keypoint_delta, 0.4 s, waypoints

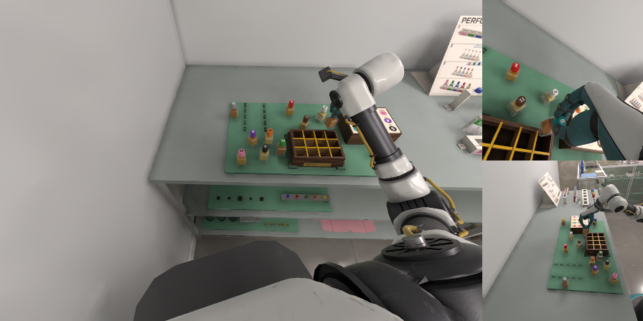R 308 439 500, 0 100 1, 27 -1 96, 10, tips 16 35 125, 24 58 125, 6 62 126, -10 42 56, -22 42 51. Base. Camera 579, 1 82 57, 100 -1 0

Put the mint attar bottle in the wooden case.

R511510474498499509502500486t499512496i499496498m500493498r500500500l501500500 B500500500
